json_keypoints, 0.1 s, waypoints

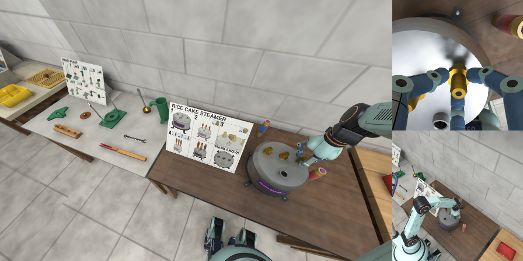R 413 -116 205, 0 1 -100, -79 -61 0, 25, tips 0 -20 147, 18 11 147, -18 10 147. Base. Camera 44 235 723, 56 20 -81, 34 -94 0
{"arm": {"points": [413.2, -116.4, 325.0, 430.6, -102.0, 205.0, 395.3, -129.4, 204.9], "thumb": [0.0, -20.2, 147.0], "index": [17.6, 10.6, 146.9], "middle": [-17.5, 10.1, 146.8]}, "base": [0.0, 0.0, 0.000]}

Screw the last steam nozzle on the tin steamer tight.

{"arm": {"points": [413.7, -116.4, 325.0, 422.3, -95.7, 205.0, 404.1, -136.0, 204.9], "thumb": [0.0, -19.8, 146.0], "index": [17.5, 10.6, 146.9], "middle": [-17.4, 10.1, 146.9]}, "base": [-0.1, 0.1, 0.000]}
